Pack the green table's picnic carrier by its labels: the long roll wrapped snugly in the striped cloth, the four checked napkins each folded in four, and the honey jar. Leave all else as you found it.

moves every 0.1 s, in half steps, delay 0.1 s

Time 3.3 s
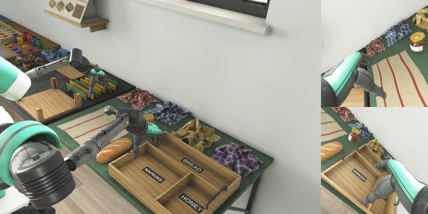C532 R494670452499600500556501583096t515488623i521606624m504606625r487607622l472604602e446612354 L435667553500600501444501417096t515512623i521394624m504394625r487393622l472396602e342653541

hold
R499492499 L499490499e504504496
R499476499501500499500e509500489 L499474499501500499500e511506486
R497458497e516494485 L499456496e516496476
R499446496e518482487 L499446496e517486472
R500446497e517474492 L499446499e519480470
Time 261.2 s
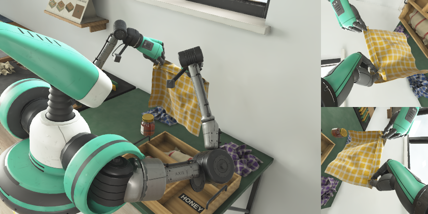C532 R542617489562571533454500589000t515541625i517554626m507545563r490543556l478542551e543640398 L504616526532571563411500545000t516460623i517445624m507455563r490458556l478458551e421648514

hold
hold
hold
hold
hold
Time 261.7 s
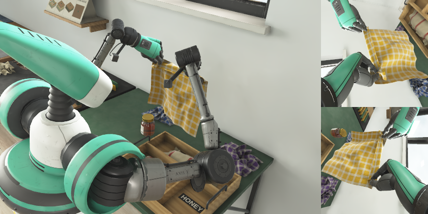C532 R540616488563570533454499589000t515541625i517554626m507545563r490543556l478542551e543640398 L503615525532571563411500545000t516460623i517445624m507455563r490458556l478458551e420648515

hold
hold
hold
hold
hold
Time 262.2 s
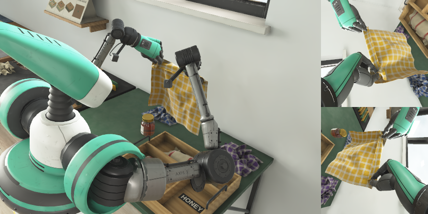C532 R540616488563570533454499589000t515541625i517554626m507545563r490543556l478542551e543640398 L503615525532571563411500545000t516460623i517445624m507455563r490458556l478458551e420648515

hold
hold
hold
hold
hold
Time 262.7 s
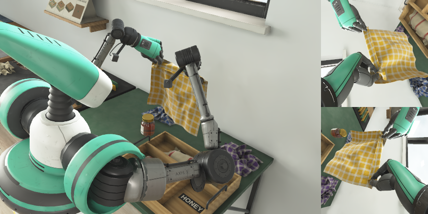C532 R540616488563570533454499589000t515541625i517554626m507545563r490543556l478542551e543640398 L503615525532571563411500545000t516460623i517445624m507455563r490458556l478458551e420648515

hold
hold
hold
hold
hold
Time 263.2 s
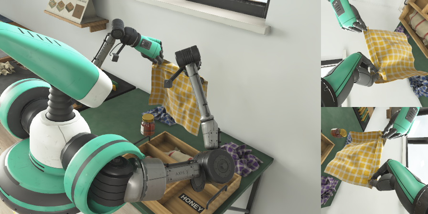C532 R540616488563570533454499589000t515541625i517554626m507545563r490543556l478542551e543640398 L503615525532571563411500545000t516460623i517445624m507455563r490458556l478458551e420648515

hold
hold
hold
hold
hold
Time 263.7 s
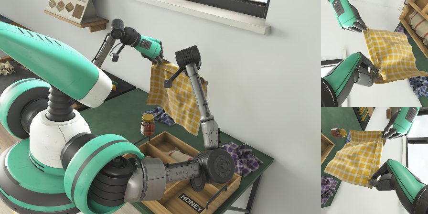C532 R540616488563570533454499589000t515541625i517554626m507545563r490543556l478542551e543640398 L503615525532571563411500545000t516460623i517445624m507455563r490458556l478458551e420648515

hold
hold
hold
hold
hold
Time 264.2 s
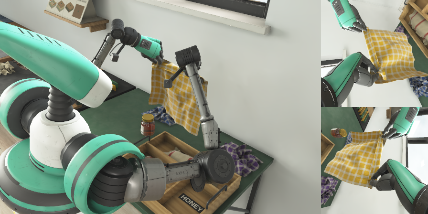C532 R540616488563570533454499589000t515541625i517554626m507545563r490543556l478542551e543640398 L503615525532571563411500545000t516460623i517445624m507455563r490458556l478458551e420648515

B500504500
B500511500
B500519500
R494498505498500499500 B499527500
B499535500
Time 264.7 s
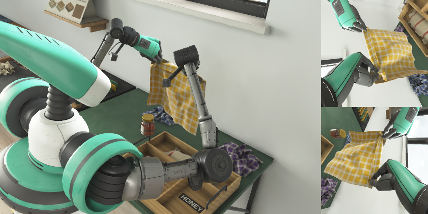C532 R539616489563570533454499589000t515541625i517554626m507545563r490543556l478542551e541640400 L502615526532571563411500545000t516460623i517445624m507455563r490458556l478458551e417648517

B499542500
B499548500
R499500502 B499553500
B499557500
B499559500
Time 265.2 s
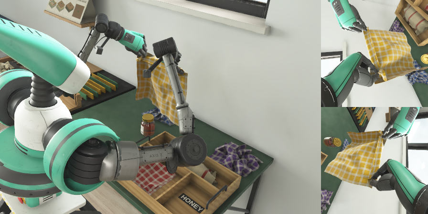C532 R521616506563570533454499589000t515541625i517554626m507545563r490543556l478542551e524640416 L484615543532571563411500545000t516460623i517445624m507455563r490458556l478458551e401648533

B498561500
B498563500
B499563500
B499561500
B499558500
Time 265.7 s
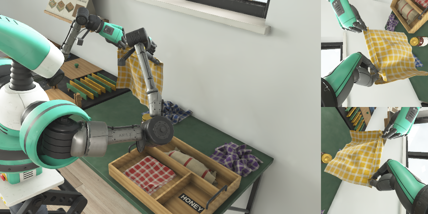C532 R497616529563570533454500589000t515541625i517554626m507545563r490543556l478542551e500640439 L459615566532571563411500545000t516460623i517445624m507455563r490458556l478458551e377648556

B499554500
B499549500
B499544501
B499537501
B499530500
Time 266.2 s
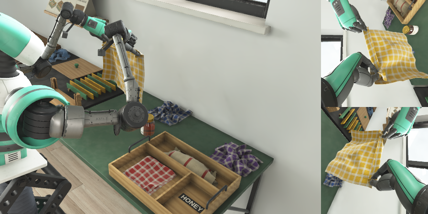C532 R477616548563570533454500589000t515541625i517554626m507545563r490543556l478542551e480640458 L439615585532571563411501545000t516460623i517445624m507455563r490458556l478458551e357648575

B499522500
R505500493 B500514500
hold
hold
hold
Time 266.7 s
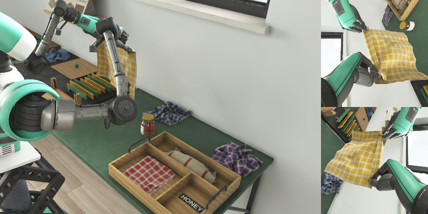C532 R469616556563570533454500589000t515541625i517554626m507545563r490543556l478542551e473640465 L431615593532571563411501545000t516460623i517445624m507455563r490458556l478458551e349648582

hold
hold
hold
hold
hold
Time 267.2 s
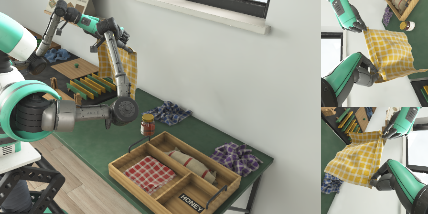C532 R469616555563570533454500589000t515541625i517554626m507545563r490543556l478542551e473640465 L432615592532571563411501545000t516460623i517445624m507455563r490458556l478458551e350648582

hold
hold
hold
hold
hold
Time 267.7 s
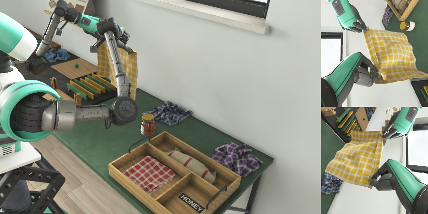C532 R470616555563570533454500589000t515541625i517554626m507545563r490543556l478542551e473640465 L432615592532571563411500545000t516460623i517445624m507455563r490458556l478458551e350648582

hold
hold
hold
R495502494499500502500 L495502494497500501500
R489506485497498505500 L489506485495502504500
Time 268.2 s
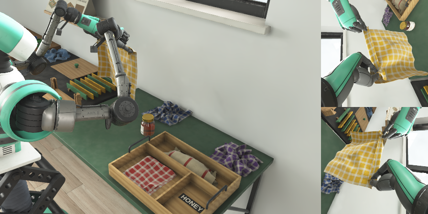C532 R470616555563570533454500589000t515541625i517554626m507545563r490543556l478542551e473640465 L432615592532571563411500545000t516460623i517445624m507455563r490458556l478458551e350648582

R483510476494498508500 L483510476491502506500
R478512468494498513500 L477512470488504507500
R475512466493498514500 L475512466488504507500e485500504
R475514466491496513500 L474514468488502507500e474492509
R474514468492496512500 L474514468487502508500e468488512
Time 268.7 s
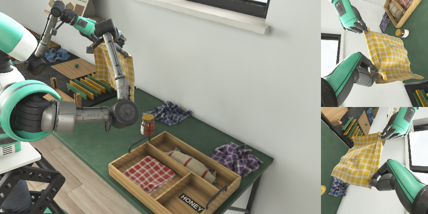C532 R465619549556577531452500588000t515541625i517554626m507545563r490543556l478542551e473642463 L427618586530577556412500547000t516460623i517445624m507455563r490458556l478458551e348649582

R474514468494498513500 L474514468487504508500e468488512
R474512468494498513500 L474512468487504508500e466486511
R475514469491496513500e507500483 L473512469487504508500e467488509
R475512469491496513500e511492473 L473512469487504508500e474494506
R474512468492498512500e509496477 L474514468487504505500e475496505
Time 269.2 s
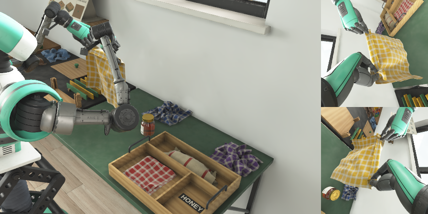C532 R457623540546584527449500586000t515541625i517553626m507545563r490543556l478542551e474644460 L420622577526584547413499550000t516460623i517445624m507455563r490458556l478458551e339645585

R473512469492496512500e509496477 L474512468487504505500e471492504
R473514469491496513500e509492472 L473512469487504508500e476494503
R473512469492496512500e507496476 L471510471489504509500e484500501
R473512469492496512500e504504483 L471512471490504508500e477498501
R470512470492496512500e505500482 L470512470488504507500e468492505
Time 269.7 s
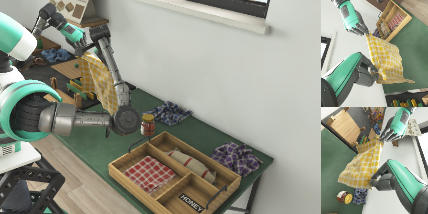C532 R450627531536591522447500585000t515541625i517553626m507545563r490543556l478542551e476643453 L413626568522591536415499553000t516460623i517445624m507455563r490458556l478458551e333644586

R470512470492496512500e506492473 L470512470488504507500e472494502
R470510470493496510500e505496475 L469510471490504508500
R471510471493496510500 L469510471490504508500
R471512471492496512500 L470512470487504508500
R471514471491496513500 L470514472487504508500
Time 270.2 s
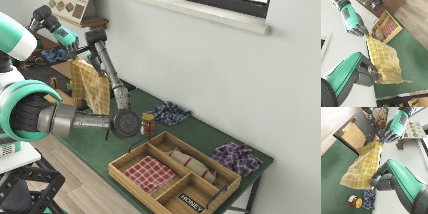C532 R442630523527595518443501582000t515541625i517553626m507545563r490543556l478542551e477643448 L404629560517595527417499556000t516460623i517445624m507455563r490458556l478458551e326644586

R471514471491494513500 L470514472486506510500
R470514472490494515500 L470512472486506510500
R470514472491494513500 L471514471487506508500
R473516472492496512500 L471516471489504509500
R471518471493496510500 L470518472490504508500
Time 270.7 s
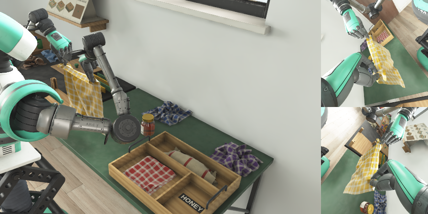C532 R434634515514598511440500580000t515541625i517553626m507545563r490543556l478542551e477646446 L396633552511598515420500560000t516460623i517445624m507455563r490458556l478458551e322647585

R473518472493496510500 L472518474491504506500
R479516478493496507500 L480514479491504506500
R486512485493498507500 L487512487493502507500
L493508493
R498502499
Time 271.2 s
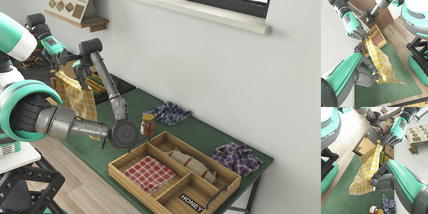C532 R427639509506600505437500578000t515541625i517553626m507545563r490543556l478542551e476650442 L390638546505600506422500562000t516460623i517445624m507455563r490458556l478458551e318650584

hold
L500498500
hold
hold
hold
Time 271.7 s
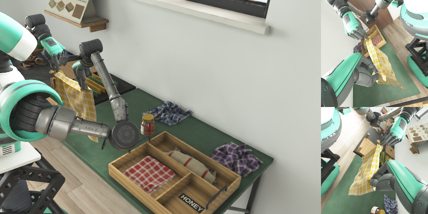C532 R427639509506600504437500578000t515541625i517553626m507545563r490543556l478542551e476650442 L390638546505600506422500562000t516460623i517445624m507455563r490458556l478458551e318650584

hold
hold
hold
hold
hold
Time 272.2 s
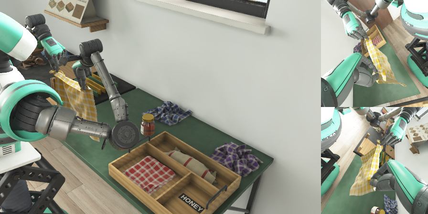C532 R427639509506600504437500578000t515541625i517553626m507545563r490543556l478542551e476650442 L390638546505600506422500562000t516460623i517445624m507455563r490458556l478458551e318650584

hold
hold
hold
hold
hold
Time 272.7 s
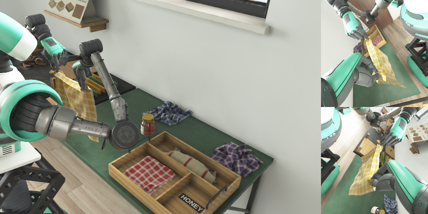C532 R427639509506600504437500578000t515541625i517553626m507545563r490543556l478542551e476650442 L390638546505600506422500562000t516460623i517445624m507455563r490458556l478458551e318650584

hold
hold
hold
hold
hold
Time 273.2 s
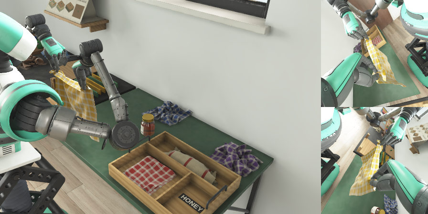C532 R427639509506600504437500578000t515541625i517553626m507545563r490543556l478542551e476650442 L390638546505600506422500562000t516460623i517445624m507455563r490458556l478458551e318650584

hold
hold
hold
hold
hold
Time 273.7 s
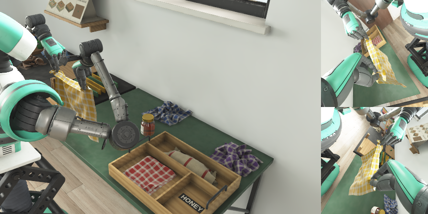C532 R427639509506600504437500578000t515541625i517553626m507545563r490543556l478542551e476650442 L390638546505600506422500562000t516460623i517445624m507455563r490458556l478458551e318650584

hold
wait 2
R500506500 L500508500
R499514502500498500500 L497516501
R498524503 L496526502499502502500
R498532503 L498532503
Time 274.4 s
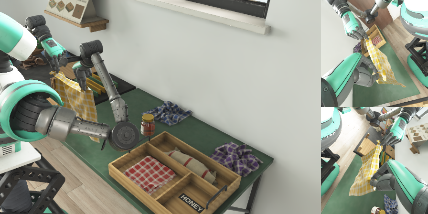C532 R427640509505600504437500577000t515541625i517553626m507545563r490543556l478542551e476651442 L390640546505600506422500562000t516460623i517445624m507455563r490458556l478458551e316651583

R499534504 L499536504
R502534504 L501536506
R507532507501502498500 L506532509501498498500
R511530512 L511530512502498497500
R518526517504502498500 L518526517502496497500
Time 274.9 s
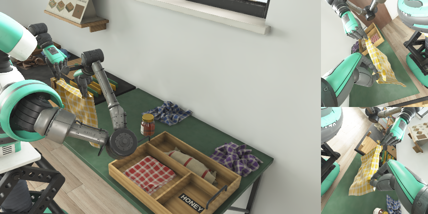C532 R427649510506600505437500578000t515541625i517553626m507545563r490543556l478542551e474656437 L390649547504600505422500563000t516460623i517445624m507455563r490458556l478458551e310655580

R521520522504504498500 L520520521504496498500
R523514523502504497500 L523514523504496498500
R525510524502504497500 L525510524504496498500
R525508524502504497500 L526508525
R525508524502504497500 L525506524502496497500
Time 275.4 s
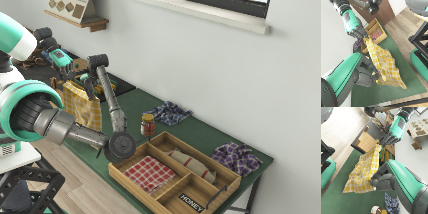C532 R433654516508599506439500579000t515541625i517553626m507545563r490543556l478542551e473658436 L396654553506599508420500560000t516460623i517445624m507455563r490458556l478458551e311657580

R524506526 L525508524502496497500
R524506526502502497500 L524508526504496498500
R525508524502504497500 L524508526
R525508524502504497500 L526506525504498498500
R526508525 L525508524
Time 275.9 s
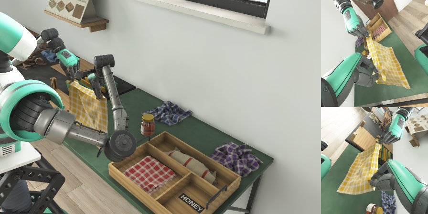C532 R440656523511599508441500581000t515541625i517553626m507545563r490543556l478542551e473658438 L402656560507599511418500558000t516460623i517445624m507455563r490458556l478458551e314658580

R525508524503502499500 L524508526502498497500
R525506524504502498500 L524508526501496498500
R524506526502502497500 L525506524501496498500
R525508527 L525508524504498498500
R526510525501504498500 L526510525504498498500
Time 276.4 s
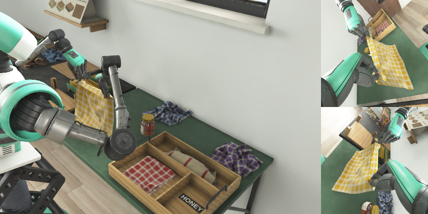C532 R446659530513599509443500582000t515541625i517553626m507545563r490543556l478542551e473658441 L409658566508599512417500556000t516460623i517445624m507455563r490458556l478458551e319658580

R525510524 L524510526
R523510523502502497500 L523510523501498498500
R523514523502502497500 L523512523501498498500
R521516522 L523516523503498499500
R521518522501502498500 L521518522503498499500
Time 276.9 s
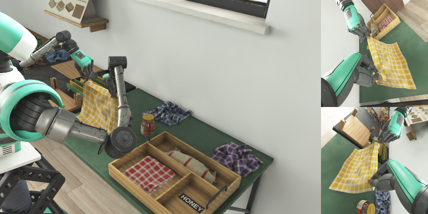C532 R453662536515598510445500583000t515541625i517553626m507545563r490543556l478542551e472658444 L416661573509599514416500554000t516460623i517445624m507455563r490458556l478458551e323659581

R521518522 L521518522502498497500
R520520521501502498500 L520520521502498497500
R521524519502502497500 L518524520
R519524518 L518524520503498499500
R519524518501502498500 L518522520
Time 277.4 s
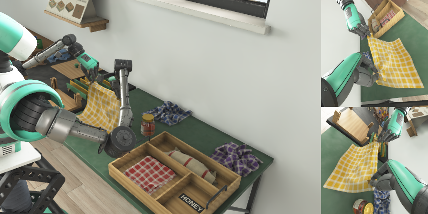C532 R459667542516598510446500584000t515541625i517553626m507545563r490543556l478542551e472660446 L421667579510598516415500553000t516460623i517445624m507455563r490458556l478458551e326661580

R519524518 L519522518501498498500
R516524518501502498500 L518524517501498498500
R514520515 L514520515
R510516510 L509512511
L505506506
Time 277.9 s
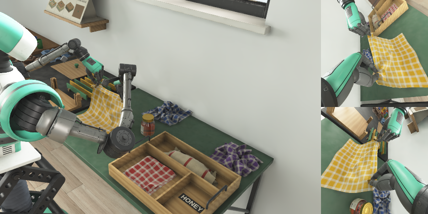C532 R463674547517598510447500585000t515541625i517553626m507545563r490543556l478542551e470661447 L426673584510598517414500552000t516460623i517445624m507455563r490458556l478458551e328662579

R502502501
hold
hold
hold
R505502503 L504504505
R509508508 L511508512
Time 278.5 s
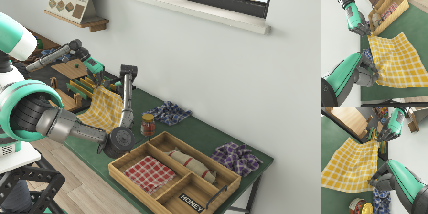C532 R464675548517598511447500585000t515541625i517553626m507545563r490543556l478542551e470662448 L427674585510598517414500552000t516460623i517445624m507455563r490458556l478458551e328662579

R514516515499502502500 L518516520499502502500
R516524518498502503500 L521524522497502501500
R511532512497500505500 L515532517496504502500
R504538505497500505500 L505538511495504504500
R493540495498500506500 L499538502495504504500
